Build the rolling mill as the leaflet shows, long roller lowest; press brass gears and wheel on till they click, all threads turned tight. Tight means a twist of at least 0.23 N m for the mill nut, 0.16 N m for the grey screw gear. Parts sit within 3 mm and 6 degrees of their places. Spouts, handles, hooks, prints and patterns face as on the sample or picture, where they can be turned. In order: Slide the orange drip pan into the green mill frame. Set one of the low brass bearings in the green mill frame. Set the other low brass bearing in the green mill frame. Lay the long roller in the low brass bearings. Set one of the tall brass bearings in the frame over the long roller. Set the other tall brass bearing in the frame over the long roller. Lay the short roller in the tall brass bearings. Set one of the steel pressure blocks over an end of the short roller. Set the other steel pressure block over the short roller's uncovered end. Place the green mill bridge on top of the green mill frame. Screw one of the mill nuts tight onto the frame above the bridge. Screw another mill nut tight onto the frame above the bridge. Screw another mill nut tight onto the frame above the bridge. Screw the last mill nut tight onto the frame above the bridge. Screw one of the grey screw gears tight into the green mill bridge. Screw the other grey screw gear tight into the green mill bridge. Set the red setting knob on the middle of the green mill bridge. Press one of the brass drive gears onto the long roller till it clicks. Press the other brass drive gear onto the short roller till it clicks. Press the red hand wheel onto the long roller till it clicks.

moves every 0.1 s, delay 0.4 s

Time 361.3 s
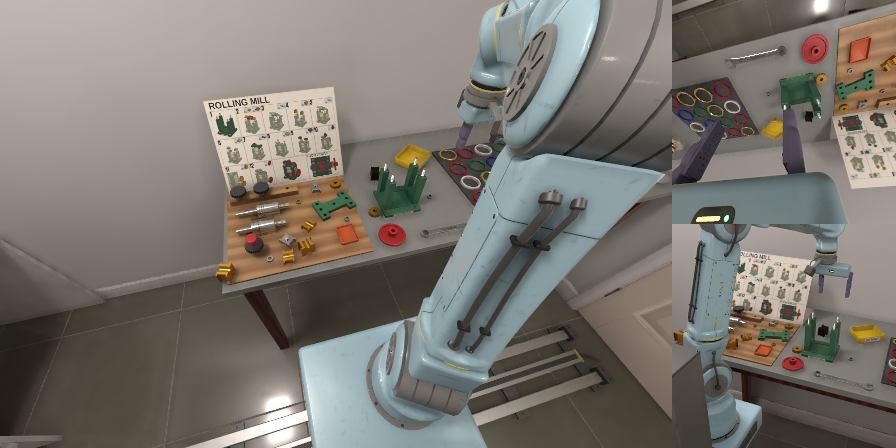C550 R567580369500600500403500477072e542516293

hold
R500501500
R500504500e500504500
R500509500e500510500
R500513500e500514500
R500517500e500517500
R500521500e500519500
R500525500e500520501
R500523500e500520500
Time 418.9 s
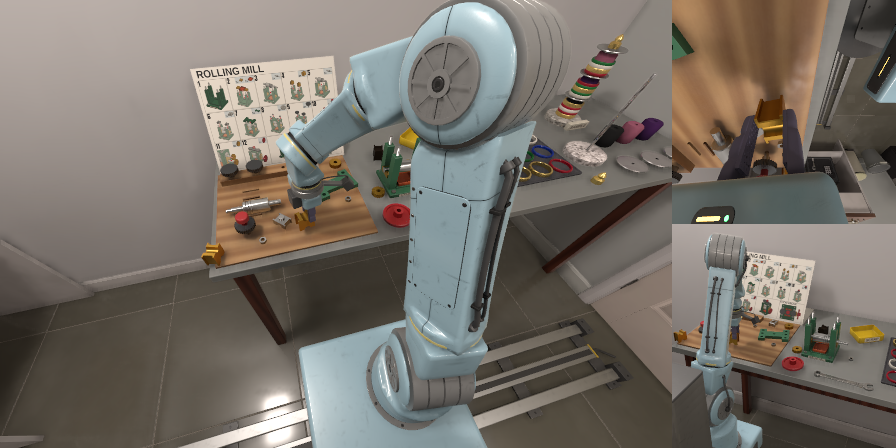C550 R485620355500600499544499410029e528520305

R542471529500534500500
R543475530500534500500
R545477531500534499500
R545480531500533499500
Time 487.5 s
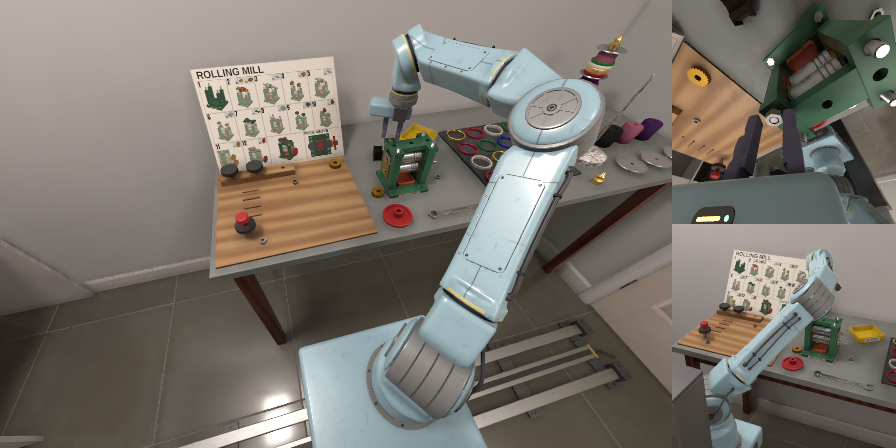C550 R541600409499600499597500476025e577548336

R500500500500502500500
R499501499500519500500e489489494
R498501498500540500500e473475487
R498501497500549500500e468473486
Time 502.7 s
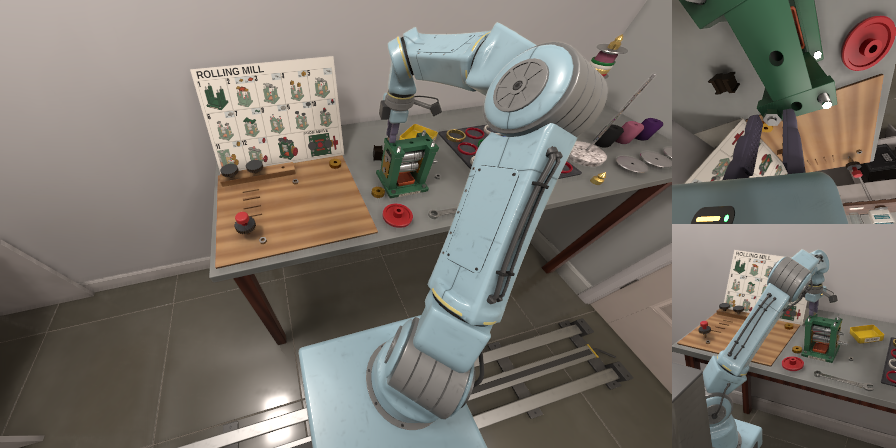C550 R539601406500600500516500401025e563536329

R502500504500456500500e528528515
R499500503500475500500e514517510
R497500502500493500475
hold
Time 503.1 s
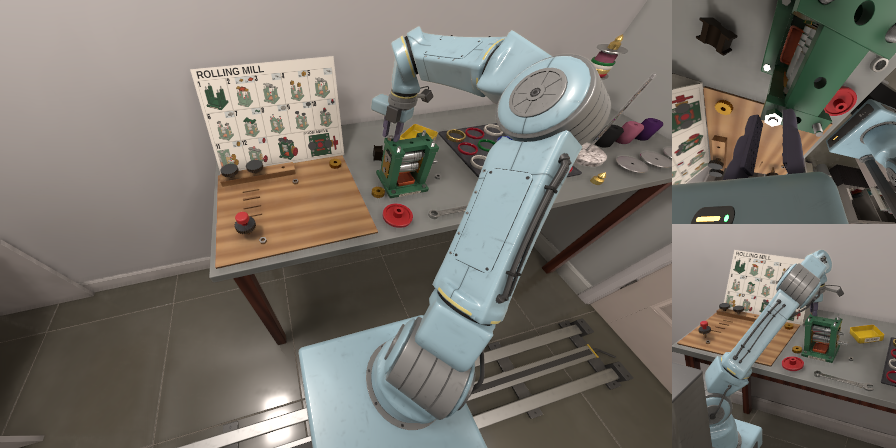C550 R541601408500600500580500440025e570541332

hold
hold
hold
hold
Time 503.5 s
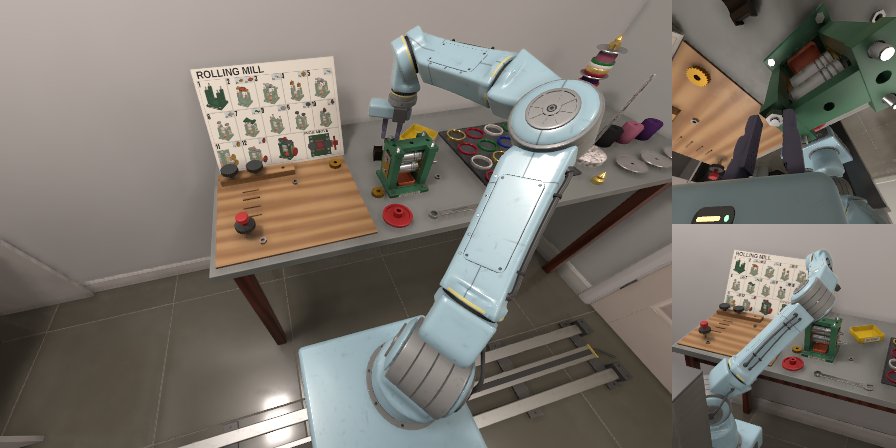C550 R541601409500600500597500477025e577549336

R499501499500509500500e495495497
R498501498500530500500e481481491
R498501497499546500500e468472486
R497501497499550500500
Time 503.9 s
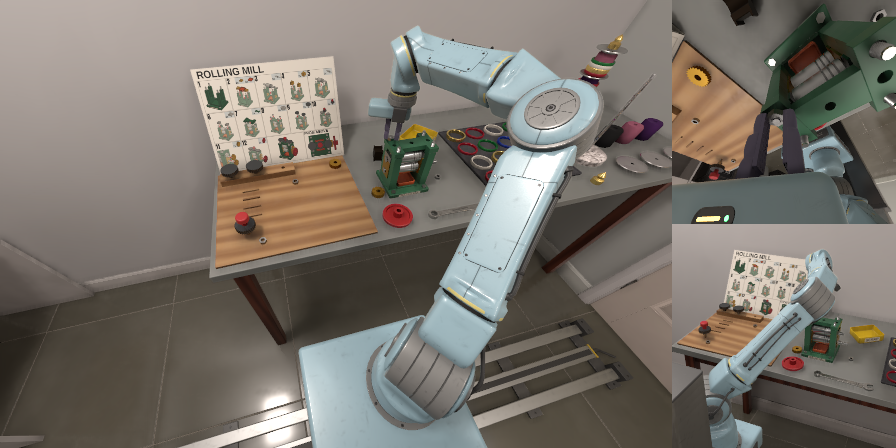C550 R540601409500600500597500477016e577548336

R497501498500550500500
R496501498500550500500
R496500499499551500500
R496500500499551500500
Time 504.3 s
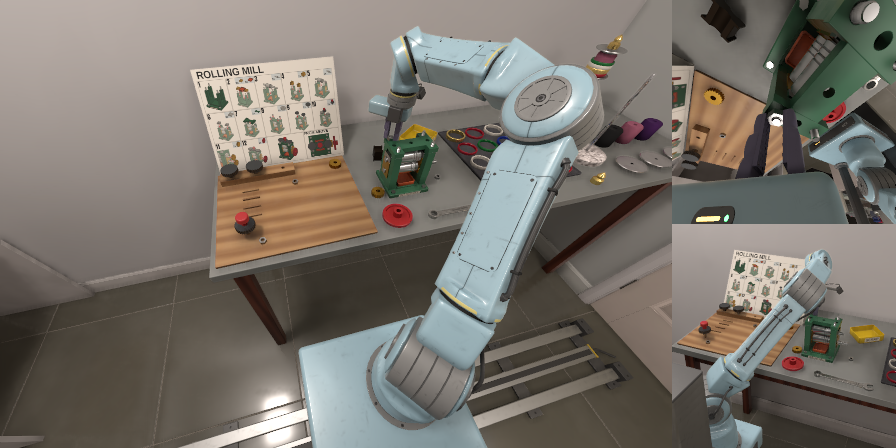C550 R540601408499600499581500441016e570542333

R496501501500551499500
R496500501500550499500
R496500502500551500500
R496500503499551500500
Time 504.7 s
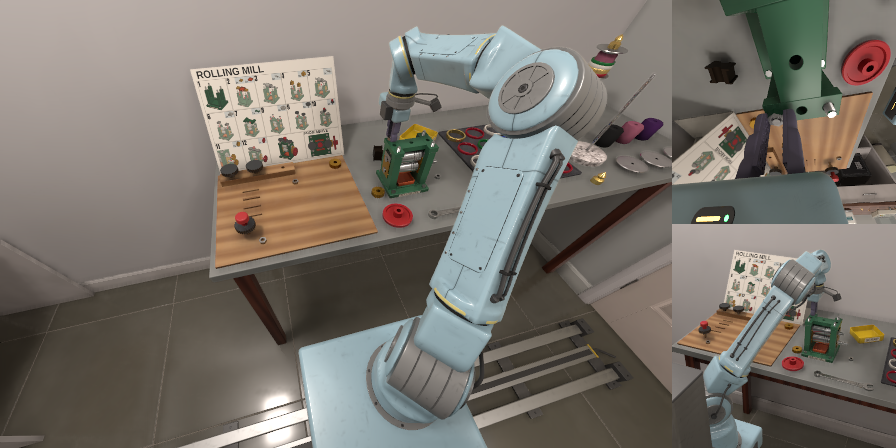C550 R539601407499600500517500401016e564537331

R497500503499551500500
R497500504500551500500
R498500504500552500500e492499502
R499500504500552500500
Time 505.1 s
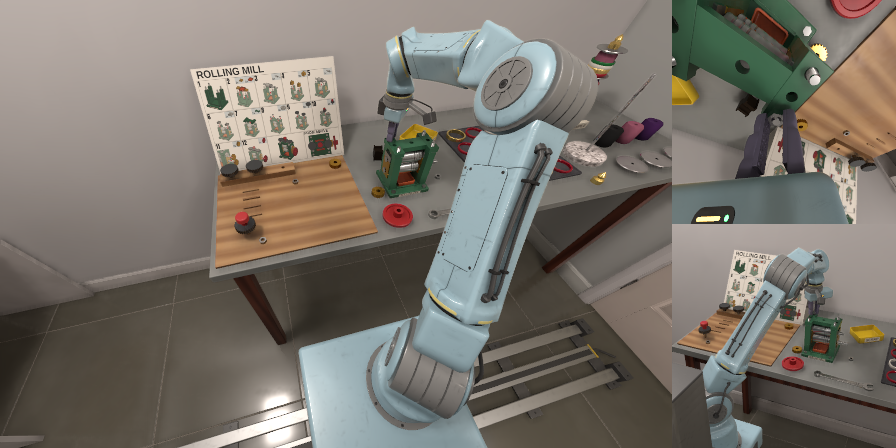C550 R537601408500600500443500418016e558535330

R500500504500553500500
R501500504500553500500
R501500504500552500500
R502500504500554500500
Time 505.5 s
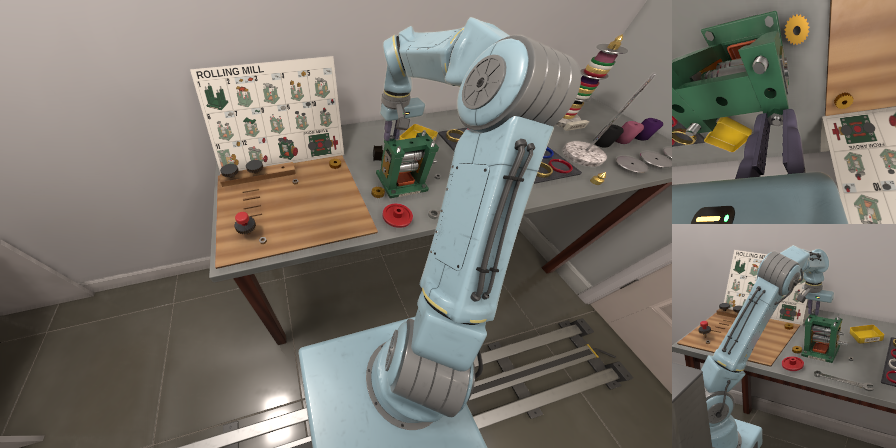C550 R537601409500600499401500483016e553534330

R503500503500554500500
R503500502500554501500e494501501
R503500502500553501500
R504500501499553500500
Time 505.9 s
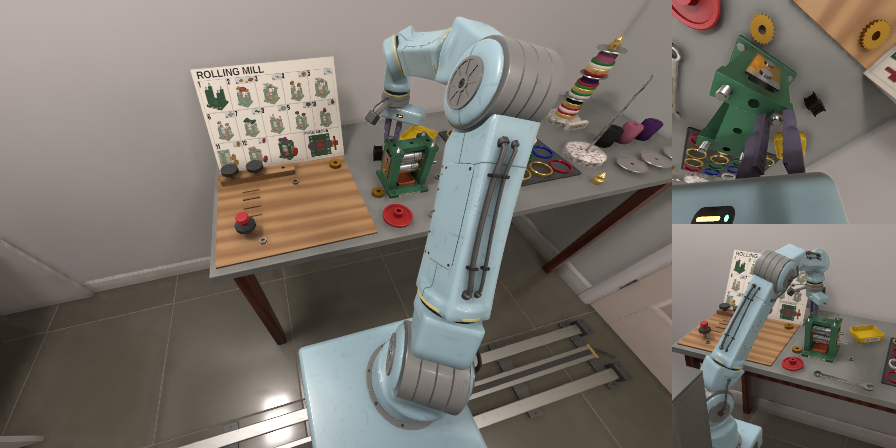C550 R537601410500600500419500559016e548534331

R504500500499554500500
R503500499500553500500
R503500498500553500500
R503500498500554500500
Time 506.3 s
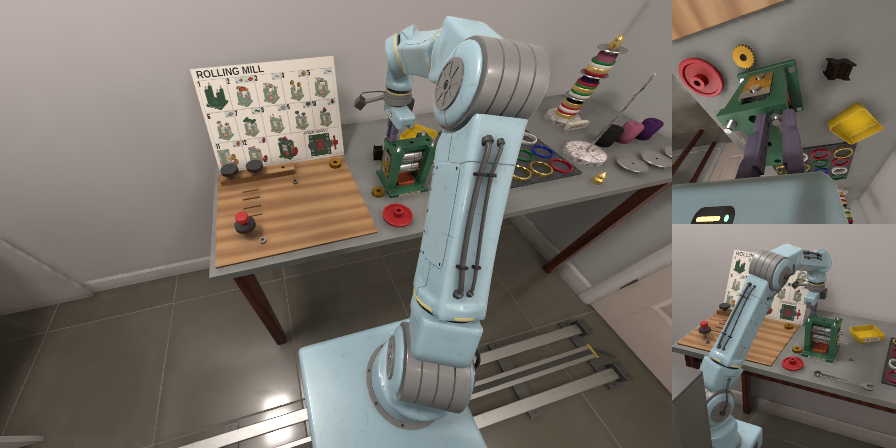C550 R538601411500600500488500599016e544533331

R502500497500553500500e493497498
R501500497500551500500
R501500497500544500500
R500500498500534500500
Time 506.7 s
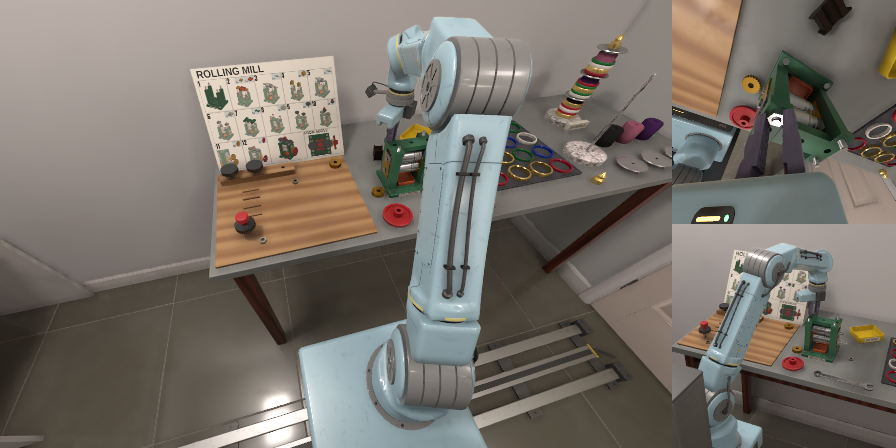C550 R540601411500600500565501576016e539533331

R500500498500524500500
R499500499500515501500
R499500499500512501500
R499500499500512500500
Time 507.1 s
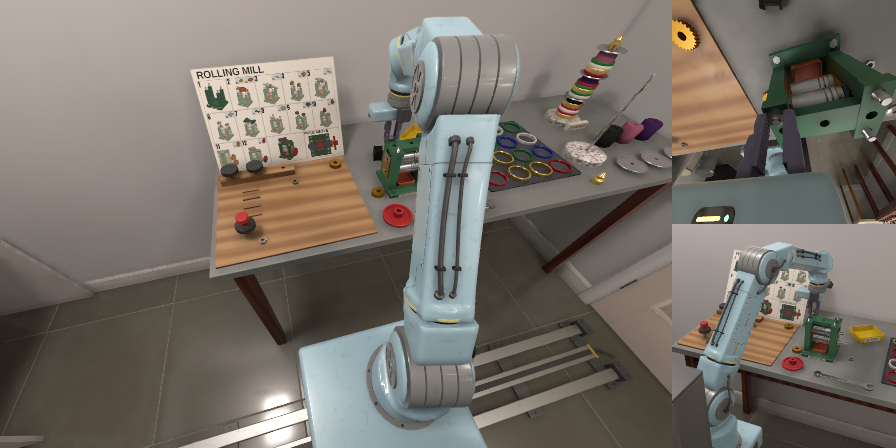C550 R540601410500600500599500512016e535532330

R499500499500512500500
R499500499500511500500
R500500500500498500500
hold
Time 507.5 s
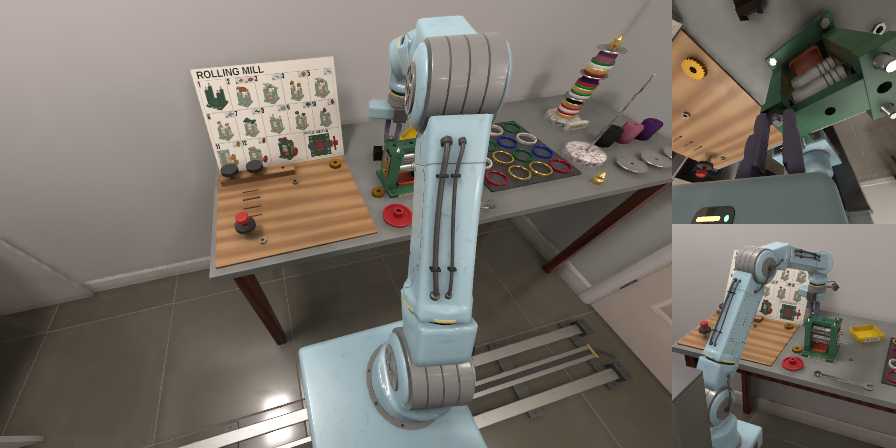C550 R540601409500600500599500484016e533532330

hold
hold
hold
R500500500500499500510
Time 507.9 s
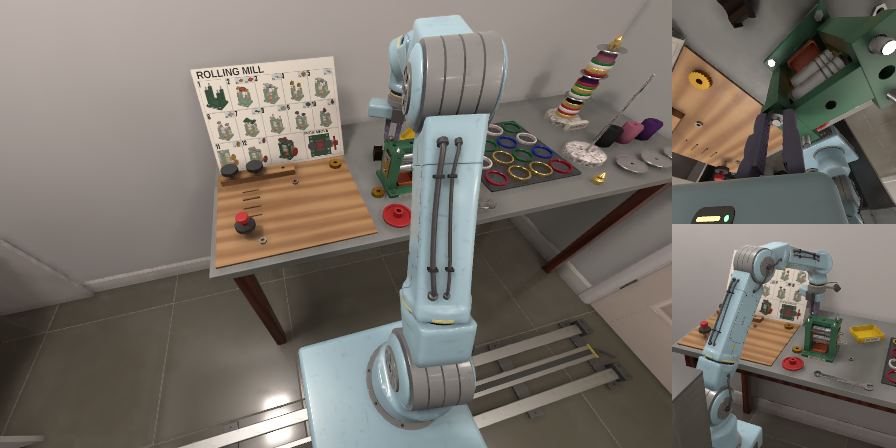C550 R540601409500600500597500475016e532532329

R500500500500499500508
hold
hold
hold
R500497500
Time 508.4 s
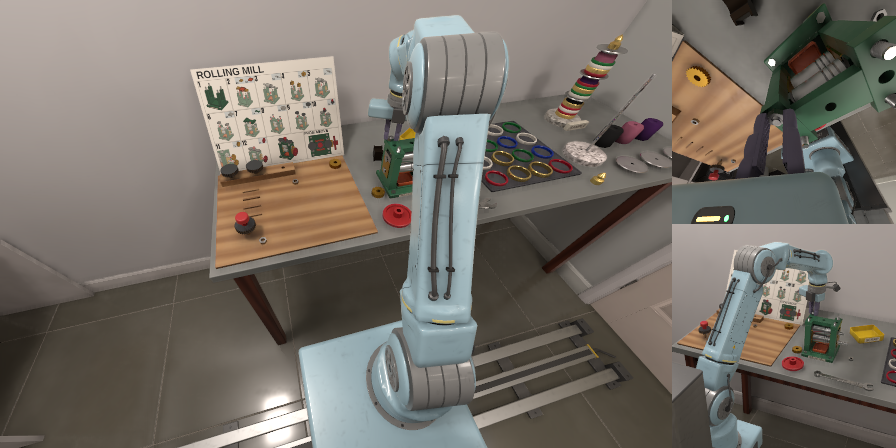C550 R541601409500600500597500477019e533532329

R501492500
R498485500500499500500
R493481499500497500503
R480485499500490500500
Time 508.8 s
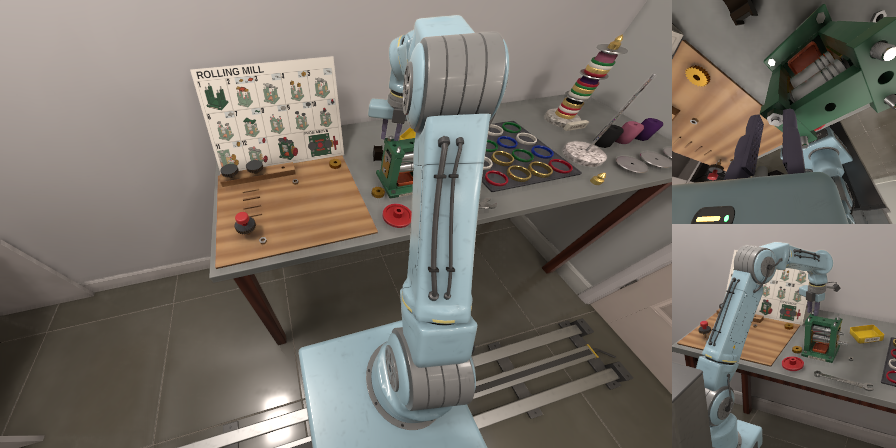C550 R541601409500600500597500477024e533532329

R467492498500482500500
R456501498500470500500
R451508497500461500500
R447514497500456499500
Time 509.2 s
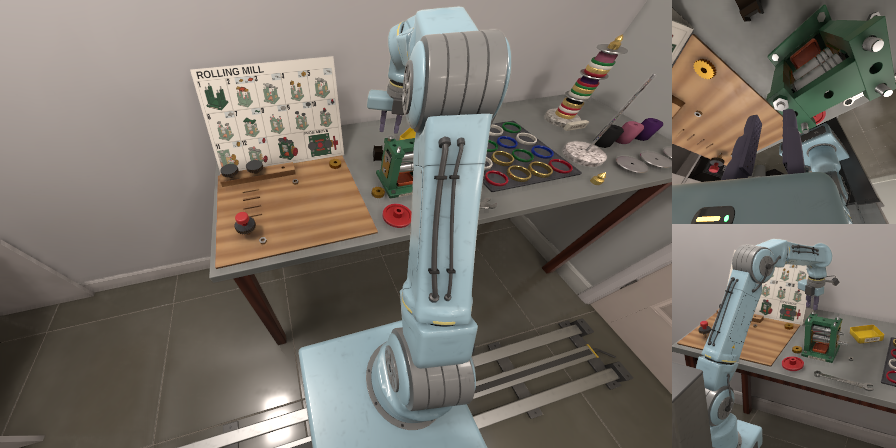C550 R538594409500600500598500481027e532531328

R444519497500452500500
R443523497500450500500e489509511
R446526498500452500500
R447529498500451500500
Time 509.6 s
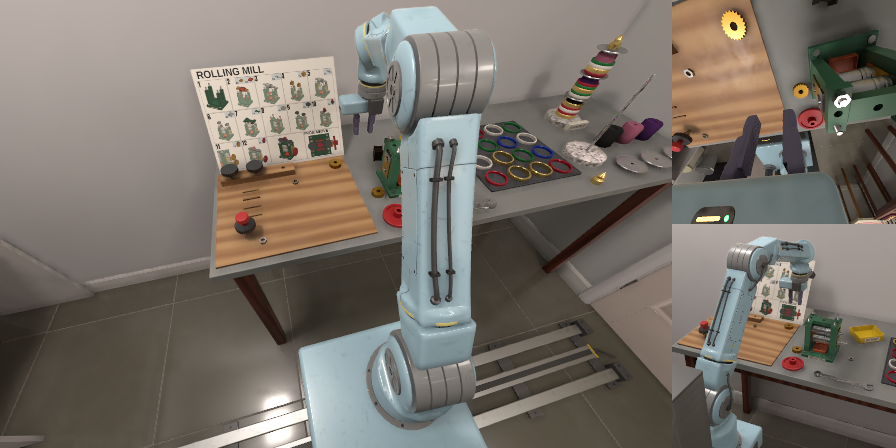C550 R519595408500600500595500530027e528531327

R448531497500451500500
R453533497500453500500
R458532498500457500500
R465530498500466500500
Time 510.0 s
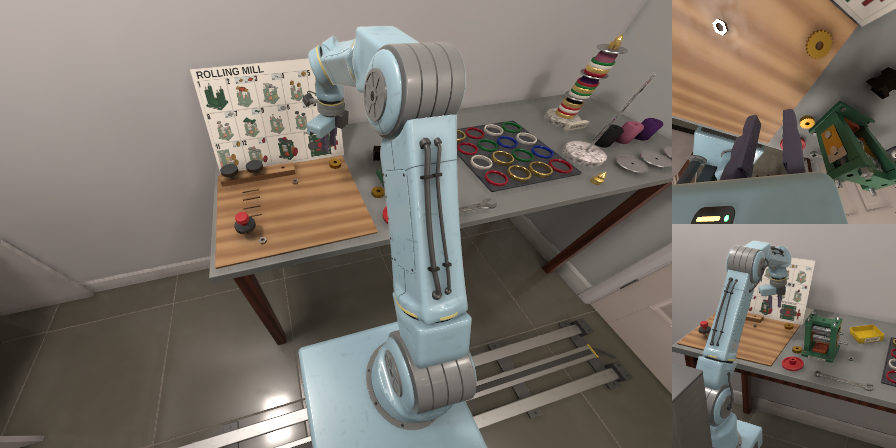C550 R494606407500600500549500587027e522534331

R473525499500478500500e491516514
R482519499500488500500
R491513500500496500500
R496506499500499500500
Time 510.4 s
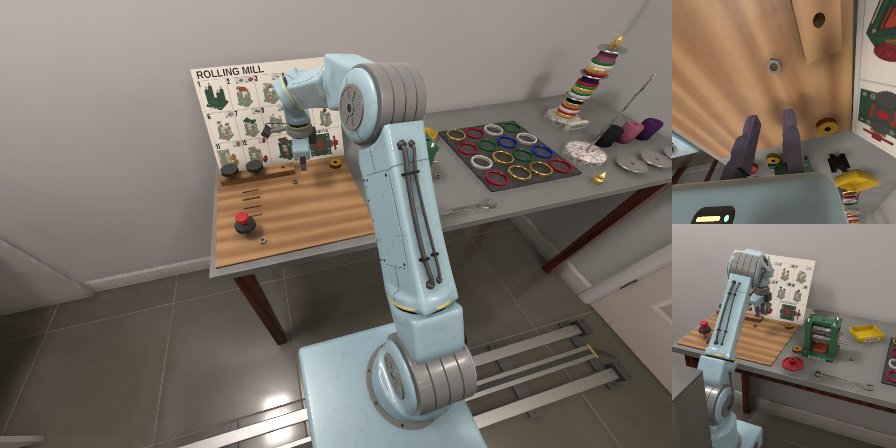C550 R474620406501600500483500599027e515542339

hold
hold
R500500500
R500501501
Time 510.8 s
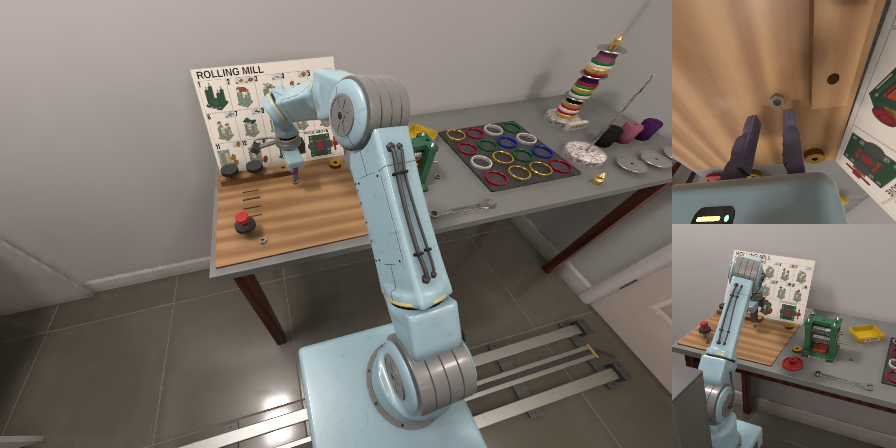C550 R467628406501600500467500594027e511547343

R500505502500501500500
R500509502500502500500
R500513501499502500500
R500515500500502500500
R500513499
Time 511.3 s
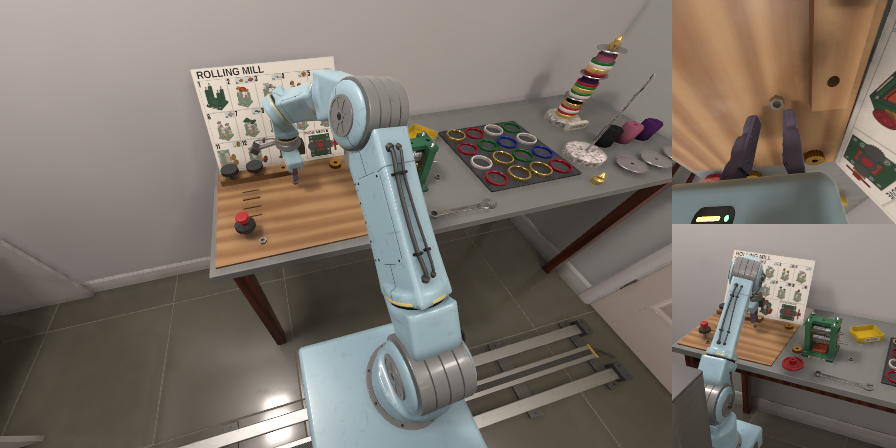C550 R467628406501600500467500595027e511548344

R501507498500500501473
R501503499
hold
hold
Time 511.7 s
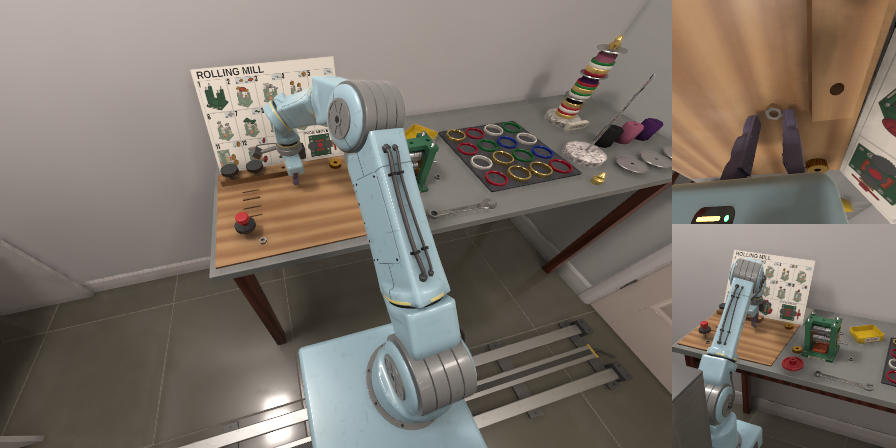C550 R467634406501600499470501595027e510550345

R500500500
hold
R500499500
R500494500
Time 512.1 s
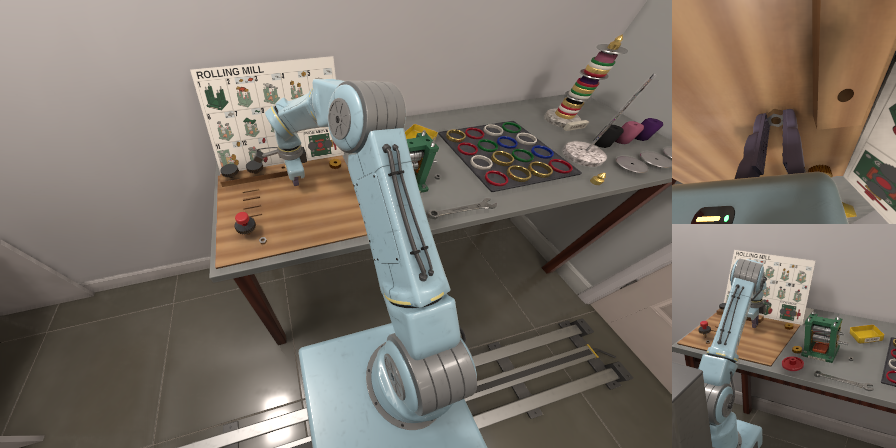C550 R467636406500600499470500596017e511550346

R501488500
R506481500500497500500
R512476500500492499500
R520472499500481500500
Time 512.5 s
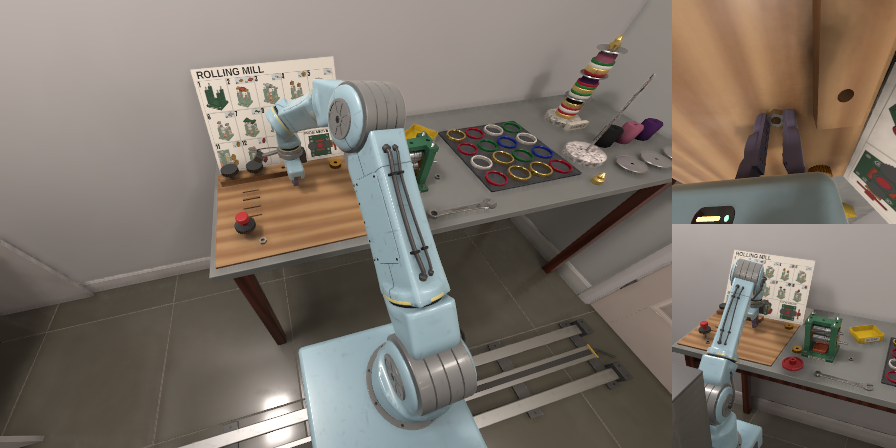C550 R467635406500600499470500596016e511550345

R525470498500471500500
R530471499500463500500
R529472499499458500500
R531474499500456500500e529490493
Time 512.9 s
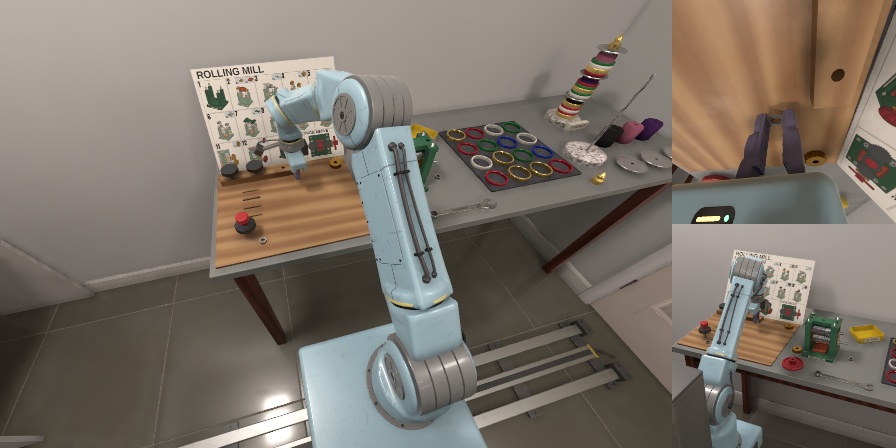C550 R470628406500600500465500594016e513546343

R531476499500458500500e528490493
R533477499500458499500e525490492
R533478499500457500500e524491490
R533481498500458500500e524493490
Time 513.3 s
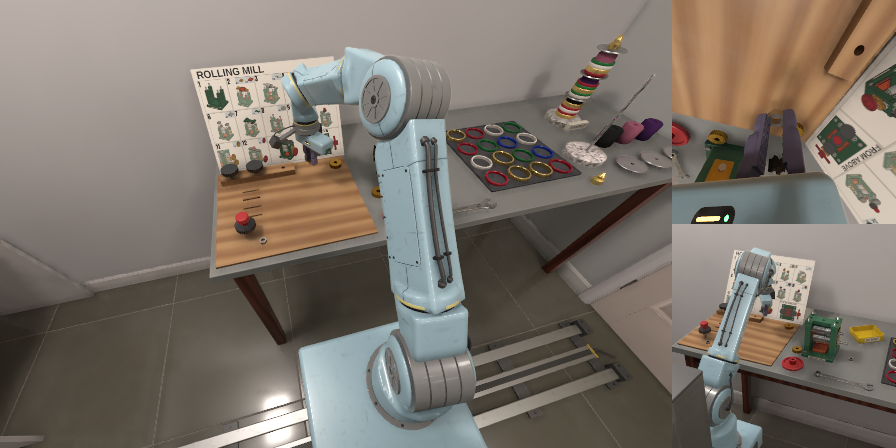C550 R482615405500600499422500562016e523540339

R534481499500459500500
R534483499500460500500
R535485499500459500500e526496492
R535486498500459500500e526497493
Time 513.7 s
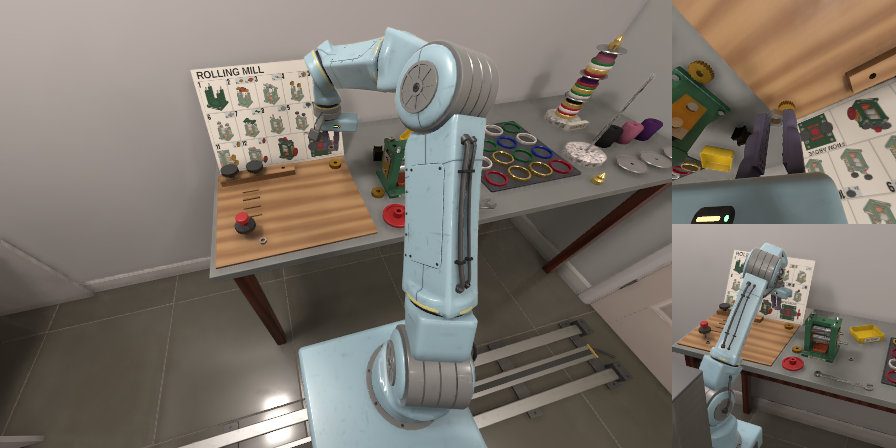C550 R496604405500600499400500502016e535536335

R536487499500459500500e524498492
R535489499500460500500
R536491499500460500500
R538493499500459500500
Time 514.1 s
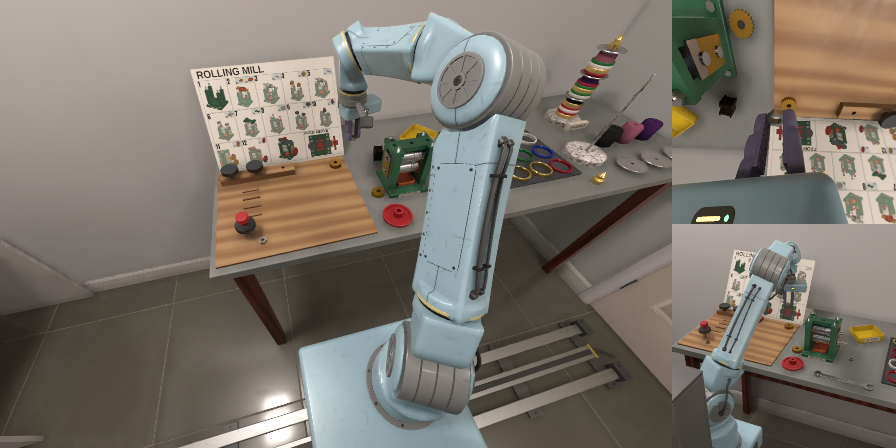C550 R512597404500600499418499443016e546533331

R537494498500460500500e532506495
R537497498500460500500e544515500
R540498499500459500500e548520501
R539500499500459500500e540517499
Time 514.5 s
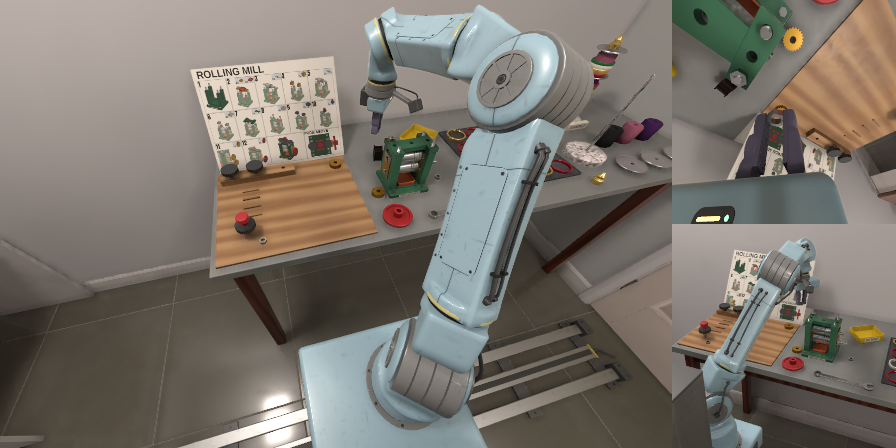C550 R528592403500600499466499406016e556532327

R539503499500458500500e535516497
R539507498500460500500e534519497
R538510499499469501500e529517496
R531511499499480500500e519511495
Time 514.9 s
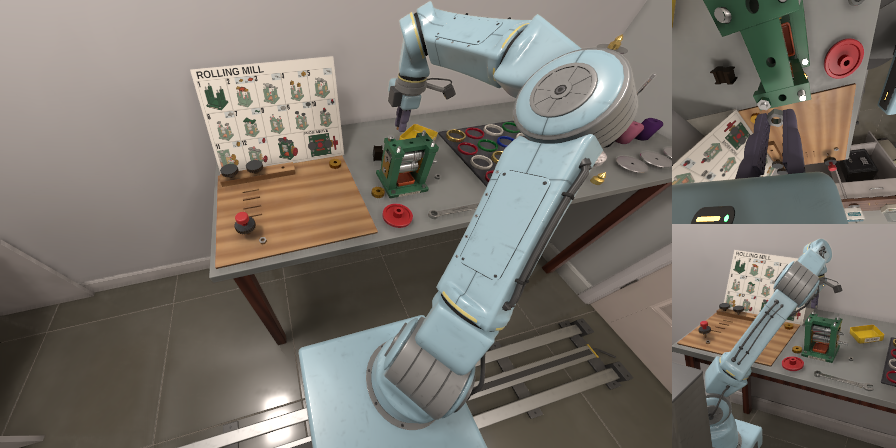C550 R544590402500600499527499404016e573538326

R521511499500489500500
R513509499500496500500
R505504500500499500500
R501501500
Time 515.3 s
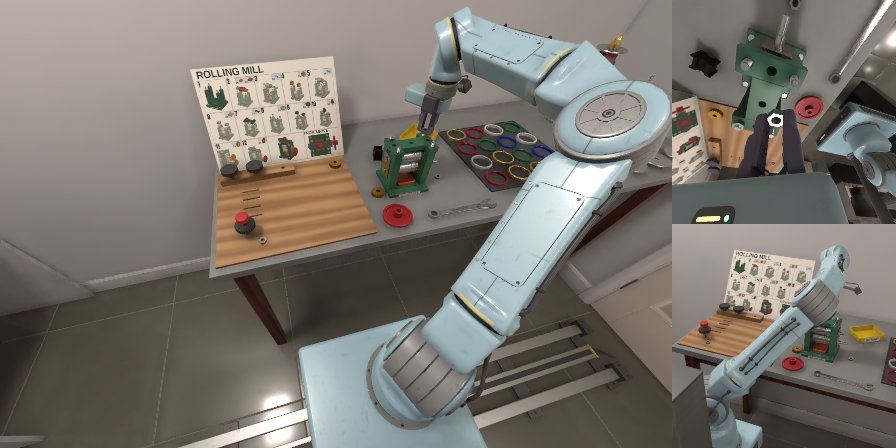C550 R561592401499600499574500433016e587545324

hold
hold
R500500500500497500500
R500500501500493499500
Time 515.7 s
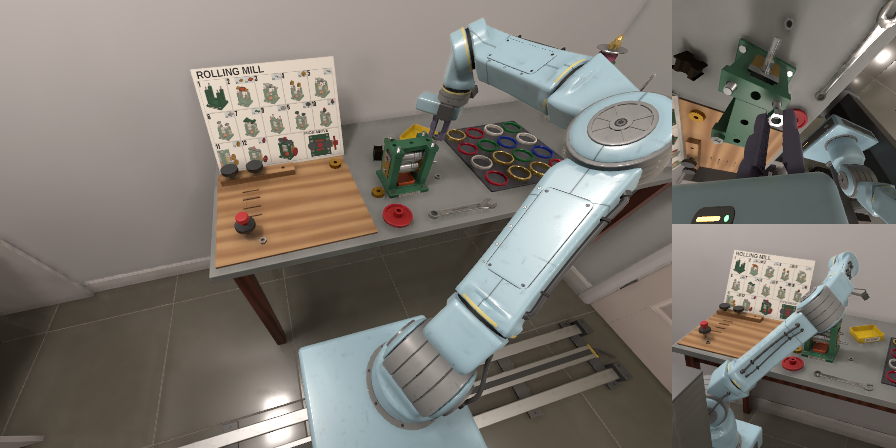C550 R568596401499600499581500441016e591547323

R500501501501488499500
R499503501501484499500
R500504500500485500500
R500504500500489500500
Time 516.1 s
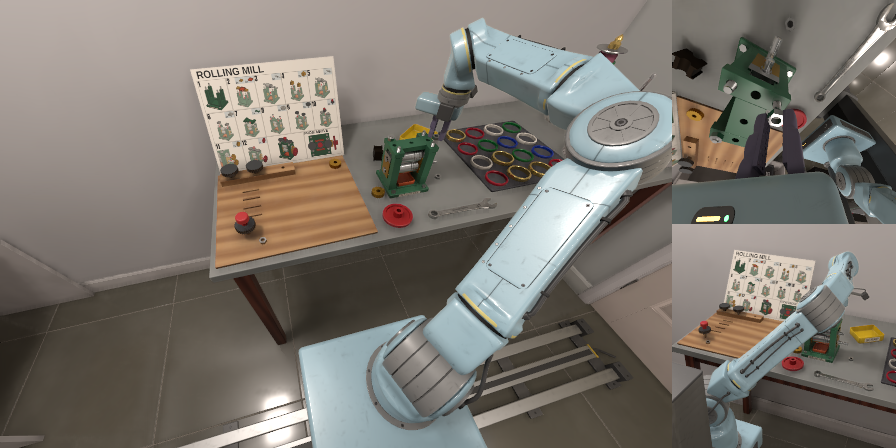C550 R568596401500600499583500444016e591547323

R500505500
R499506500500499500500
R500506500
R500505500
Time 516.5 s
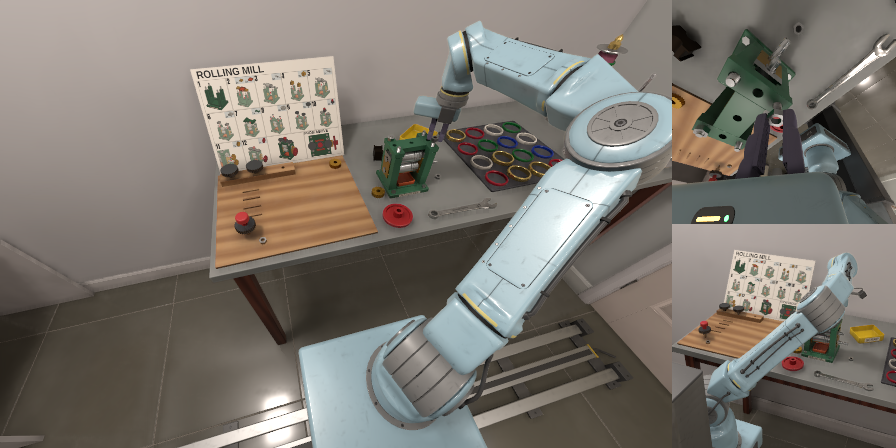C550 R568597401501600500593499463016e591547323

hold
R500501500500503500500
R499501499500522500500e489488496
R498502498500542500500e473475493
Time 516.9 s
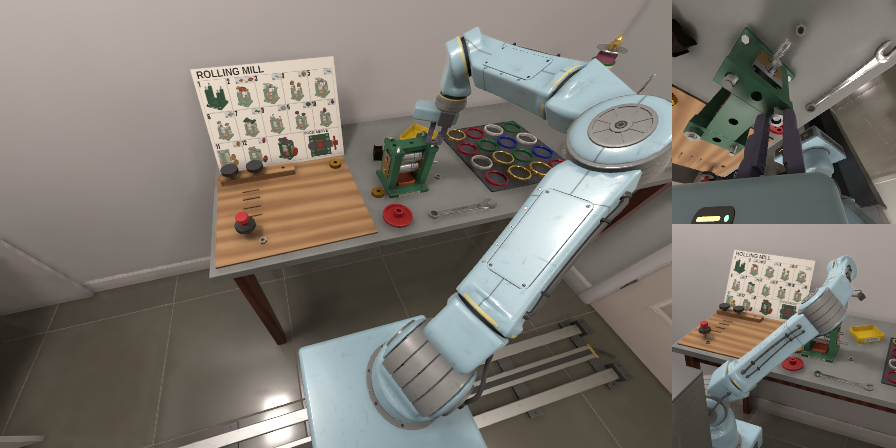C550 R568600401501600500594499465016e592548323

R497502498500551499500e462469492
R497502499500553499500e459472494
R497502499500552500500e467480497
R497501500500550500500
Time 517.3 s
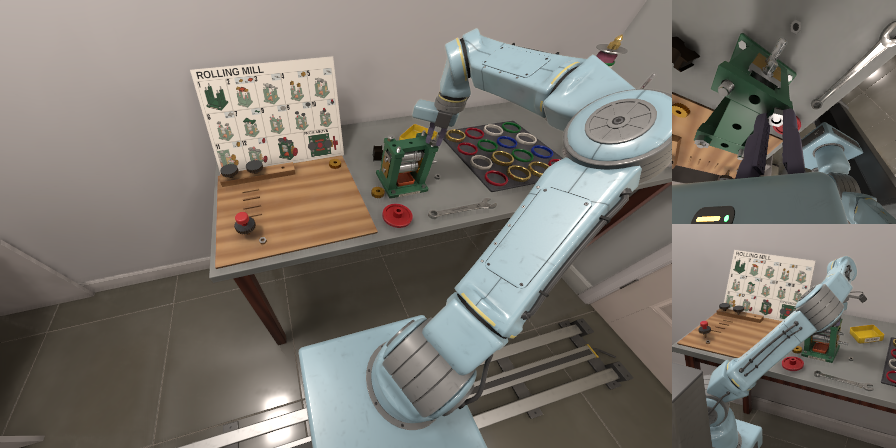C550 R567600401500600500584500445016e590546323

R496501501500551499500
R496501502500552499500
R497501502500553500500
R497501503500553500500e491498503
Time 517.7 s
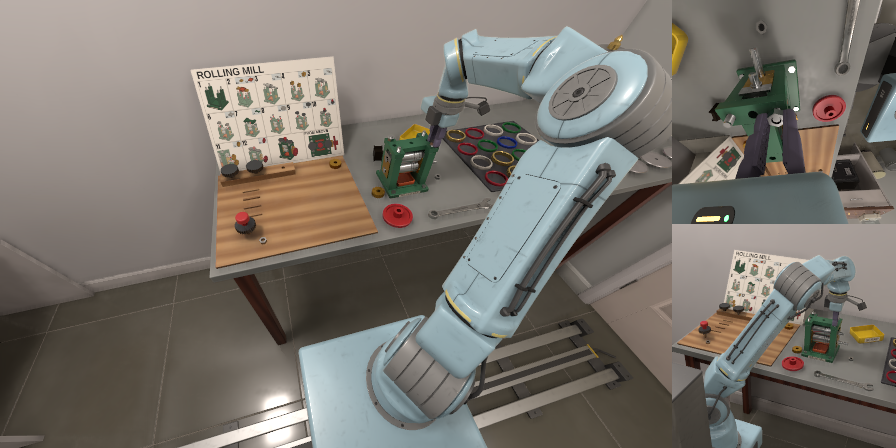C550 R566600400500600499521499402016e575535320

R497501504500553499500
R498501504500552499500
R499501504500552500500
R500501504501552500500
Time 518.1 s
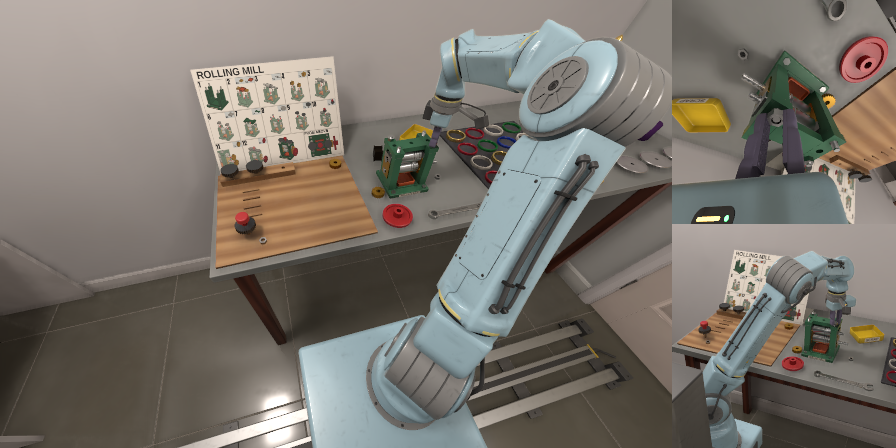C550 R565600400500600499444499417016e568532321

R501501505500553500500e492500504
R501501504500553500500e493501504
R502501504500552499500e492500504
R503501504500552500500e491500504
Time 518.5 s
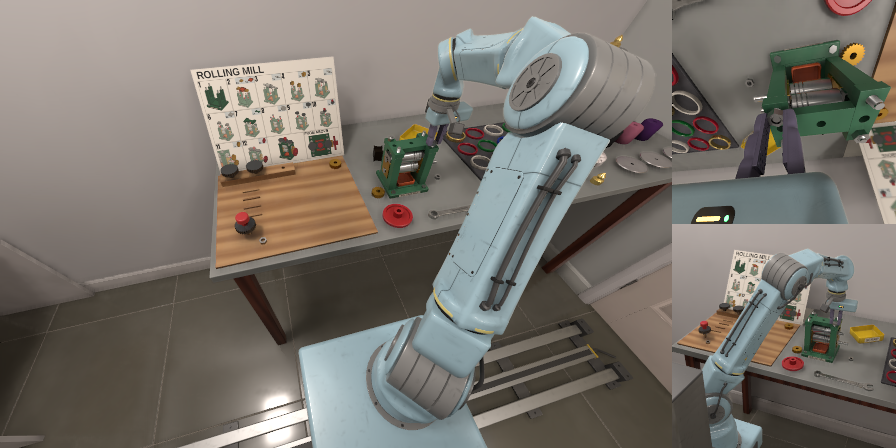C550 R564600402500600499402499481016e564532322

R503501503500553500500e491500503
R504501502500552500500
R504501502500552500500
R504501501500552500500
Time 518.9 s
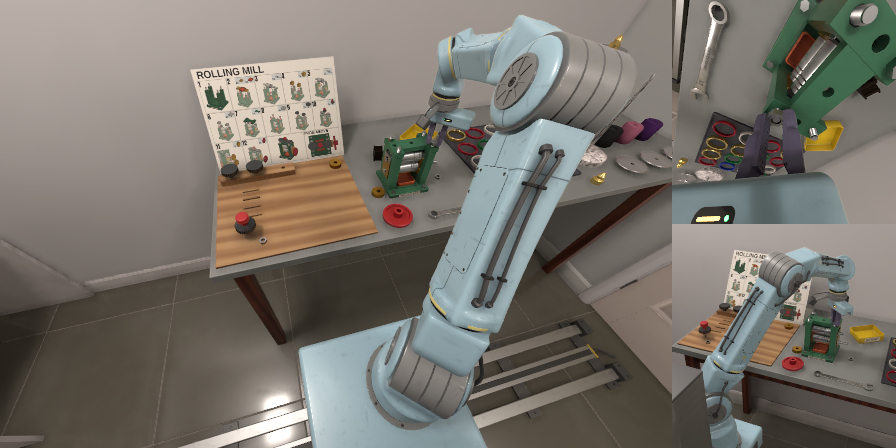C550 R564600403499600499418500558016e560531324

R504501500500551500500
R504501499500553500500
R504501499500552500500
R503501498500552500500e493499500
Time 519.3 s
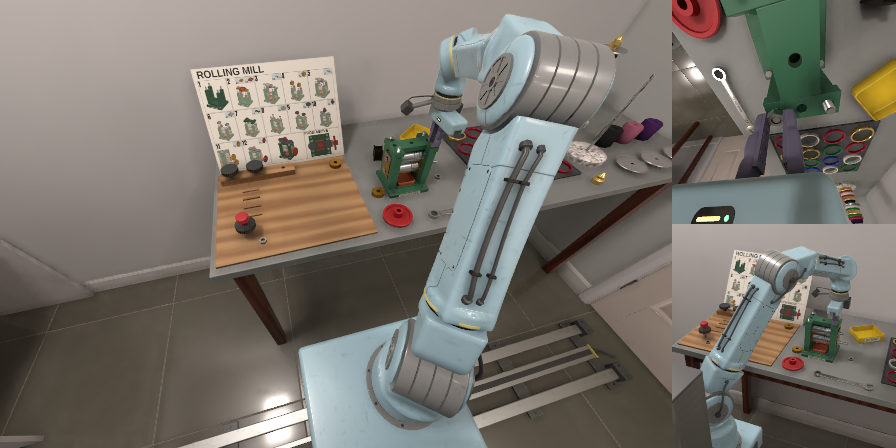C550 R566600404499600500485500599016e556531325

R503501497500551499500
R502501498500539500500
R501501499500517500500
hold
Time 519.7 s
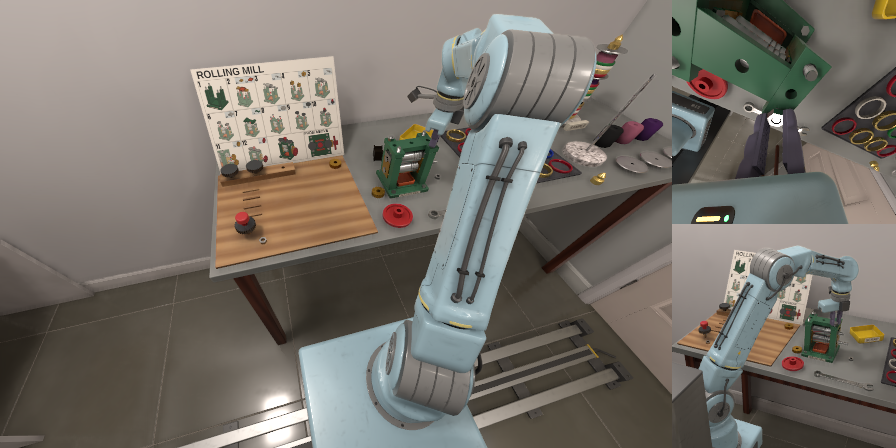C550 R567600404499600500560500580016e551530326

hold
R500501500500500500510
R500501500500500500509
hold
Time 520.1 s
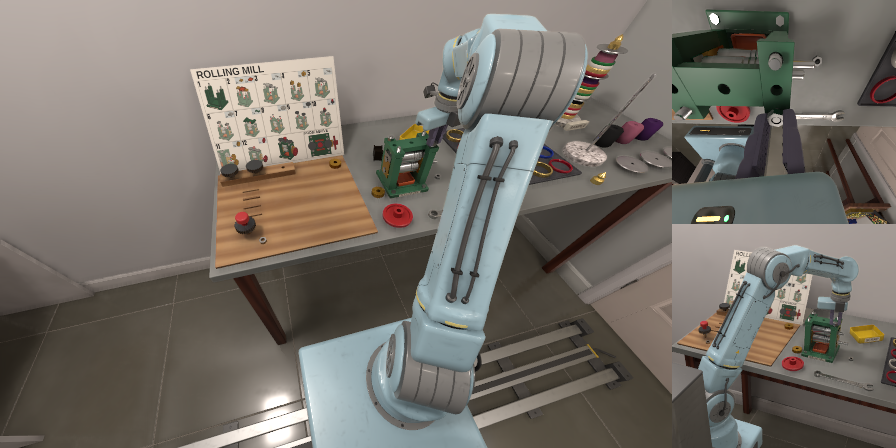C550 R568600403500600500589500546016e549530325

hold
R500500501500494500500
R500500503500475499500
R500500505500457499500
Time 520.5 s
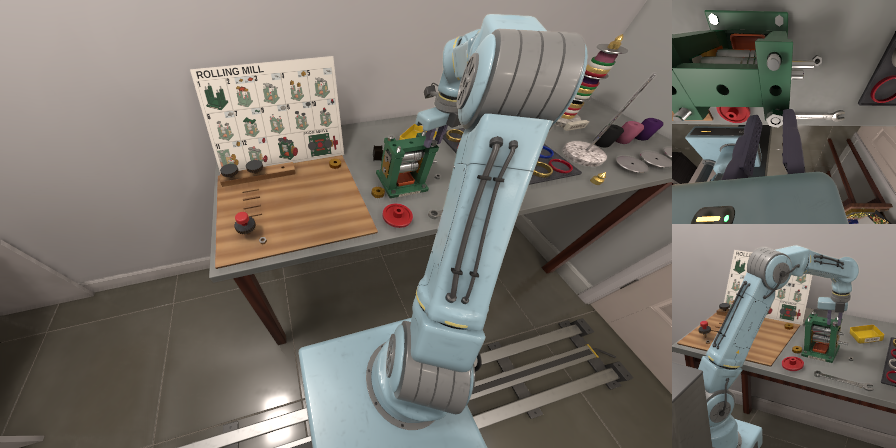C550 R568600403500600500589500545025e549530325

R498499505500448500500
R496499504500446500500e513502501
R495500502500446499500
R495500501500446499500
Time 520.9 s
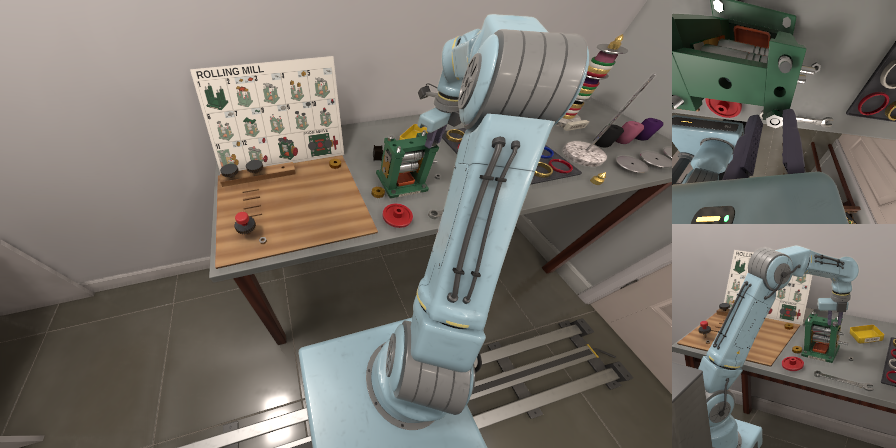C550 R568600404500600500575499567025e549530326

R493500500500445500500
R495499498500447500500
R495500497500446499500
R495500496500445499500e511500495
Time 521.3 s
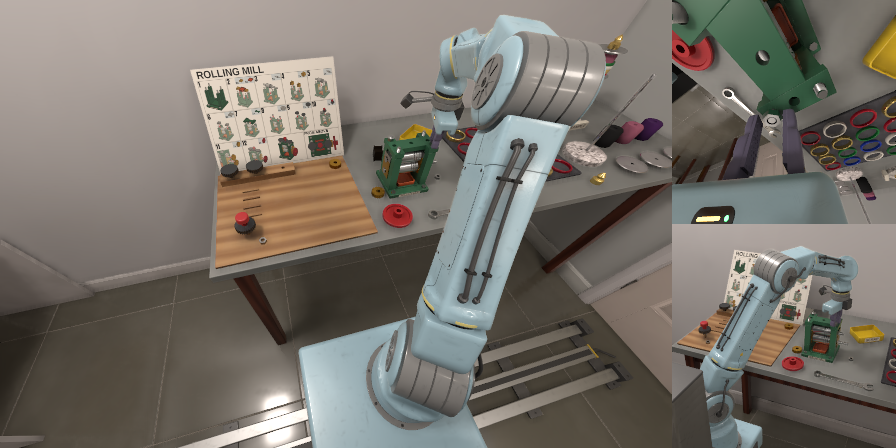C550 R566600405500600500501500600025e554531326

R496500495500445499500
R499500494500447500500
R499500495499448500500
R500500495500449499500
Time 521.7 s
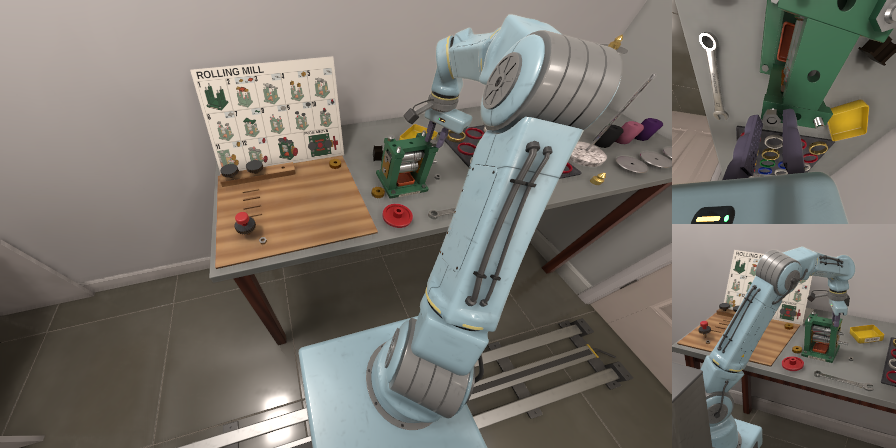C550 R564600404500600500428500569025e557531325

R500500494500448499500
R502500494500448500500e514501495
R504501496500449500500e516503496
R505500496500449500500e513503496
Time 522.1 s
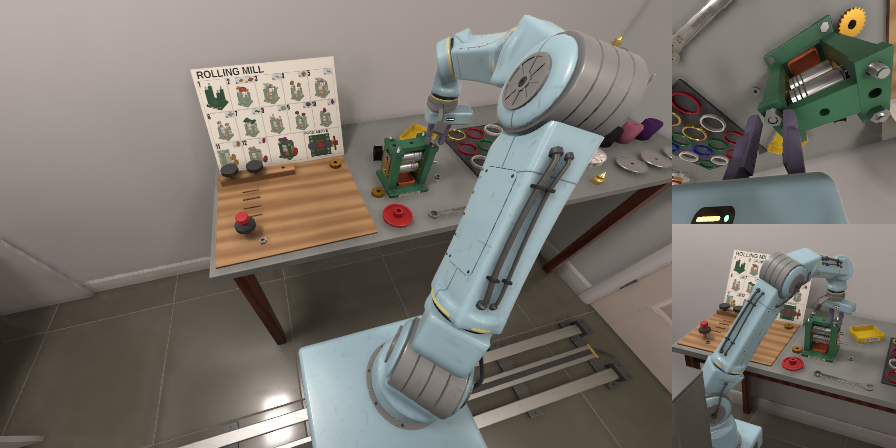C550 R563600402500600500400500496025e561531322

R504500497500448500500e512503497
R505500498500449499500e513504498
R506500499500450499500
R505500500500450500500
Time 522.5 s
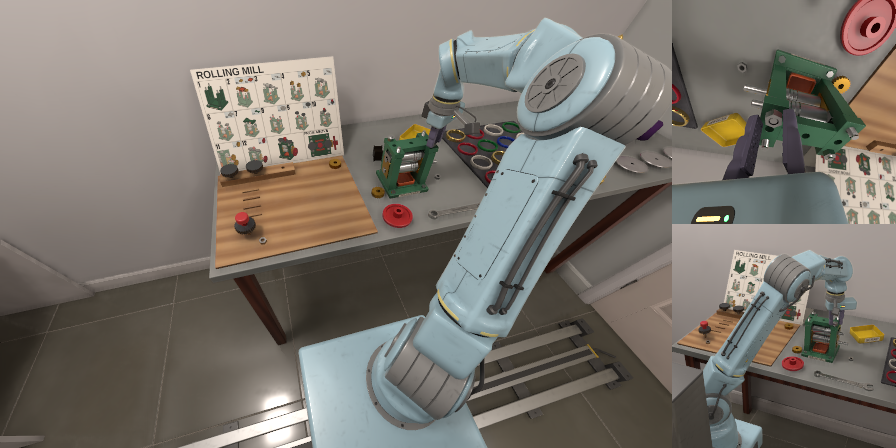C550 R564600400500600500433500425025e567531320

R505500501500450500500
R505500502500450500500
R505500503500451500500
R504500504500452500500e516511504
